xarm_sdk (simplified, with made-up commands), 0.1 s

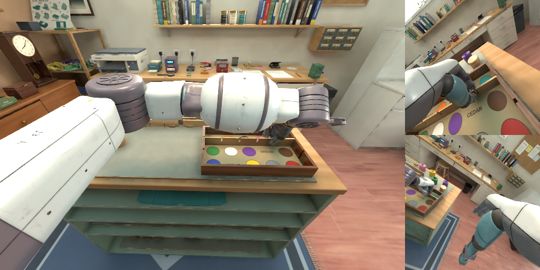R 511 -557 336, 0 0 -100, 100 0 0, 119, tips 21 -14 152, 30 130 154, 6 130 155. L 742 -236 48, 10 2 -100, -99 -3 -10, 0, tips 22 -47 153, 29 -67 154, 6 -68 154. Base. Head 4 38. Camera 262 6 428, 79 6 -61, 7 -100 0
right.set_servo_cartesian([511.1, -556.7, 336.1, 180.0, 0.0, 90.0])
right.set_gripper_position(850)
right.move_thumb(21.3, -13.6, 151.9)
right.move_index(29.9, 129.6, 153.6)
right.move_middle(5.8, 130.3, 154.5)
left.set_servo_cartesian([741.8, -236.3, 48.3, -174.4, 1.1, -88.2])
left.set_gripper_position(3)
left.move_thumb(21.5, -47.0, 152.6)
left.move_index(29.1, -67.5, 154.2)
left.move_middle(5.6, -68.1, 153.7)
base.move(0.0, 0.0, 0.0)
head.move(4.0, 37.6)

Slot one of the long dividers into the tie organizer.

right.set_servo_cartesian([511.3, -556.7, 336.0, 180.0, 0.0, 90.0])
right.move_thumb(21.3, -13.5, 151.9)
right.move_index(30.0, 129.5, 153.6)
left.set_servo_cartesian([741.9, -236.2, 47.5, -174.4, 1.1, -88.5])
left.set_gripper_position(6)
left.move_thumb(21.5, -46.0, 152.6)
left.move_index(29.1, -68.5, 154.2)
left.move_middle(5.6, -69.1, 153.7)
base.move(0.0, 0.1, 0.0)
head.move(3.8, 37.6)
